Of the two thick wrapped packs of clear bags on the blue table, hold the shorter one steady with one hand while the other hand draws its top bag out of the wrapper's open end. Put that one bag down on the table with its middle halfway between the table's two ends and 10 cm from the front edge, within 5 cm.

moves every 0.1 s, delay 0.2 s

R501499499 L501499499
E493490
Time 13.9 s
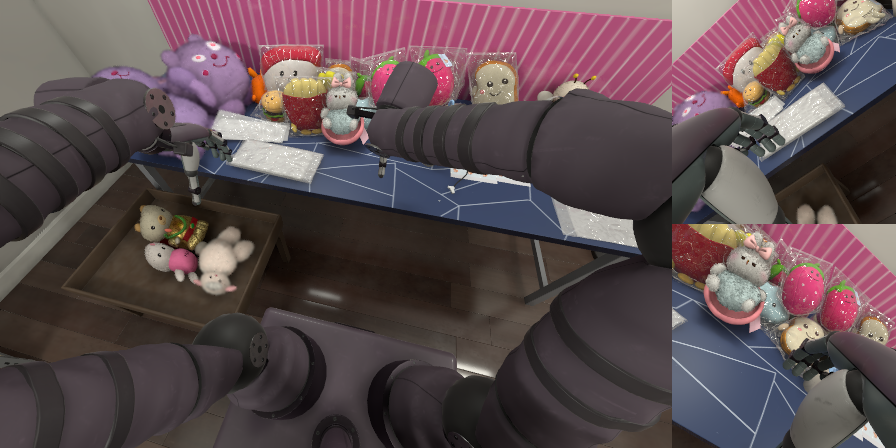C556 R535615377500600500524500597114t515476637i521609641m504609641r487610636l472611618e564532268 L435605349500600500476500403114t515524637i521391641m504391640r487390636l472389618e433536234 E514556

E476468
E457442
L500499499 E447428
E454437
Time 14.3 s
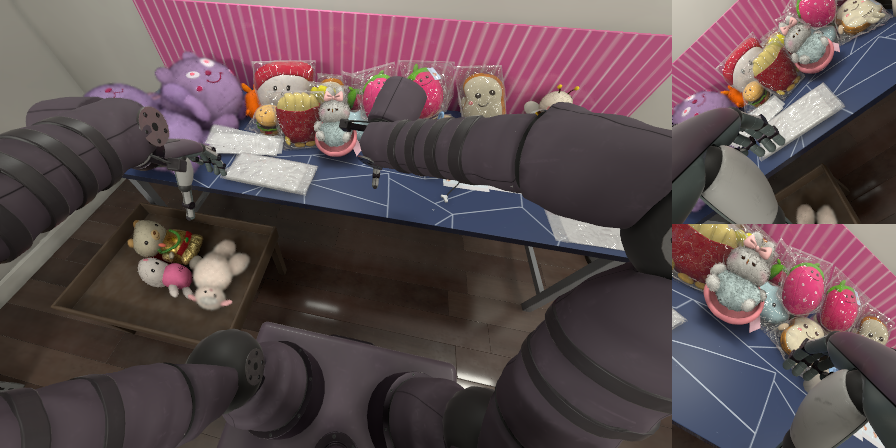C554 R531615377500600500522500598114t515476637i521609641m504609641r487610636l472611618e563532269 L432606347500600500478500402114t515524637i521391641m504391640r487390636l472389618e433537232 E508548

hold
hold
hold
hold
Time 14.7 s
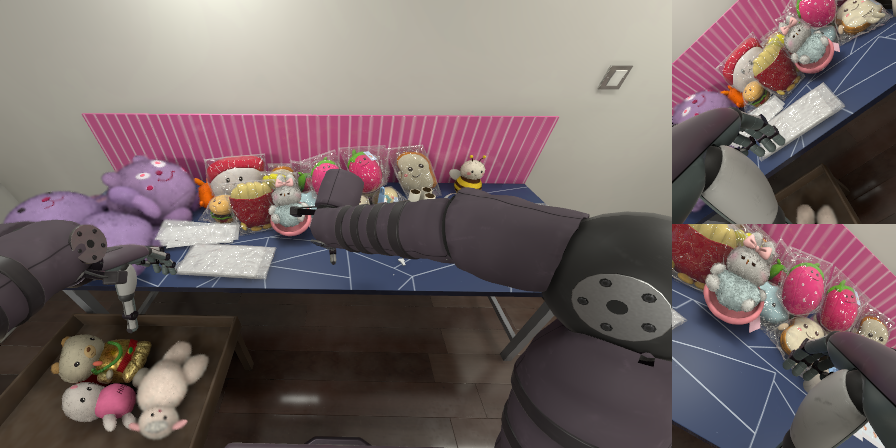C539 R496620378500600500503500600114t515476637i521609641m504609641r487610636l472611618e548536278 L405610330500600500497500400114t515524637i521391641m504391640r487390636l472389618e427541217 E500538

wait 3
Rm500499500
Ri498500500m500485500r500492501l500499501
Ri496500500m500452486r500461496l499477508
Ri495500500m501435460r502434471l501439499
Ri496500500m503448445r504436446l505424466
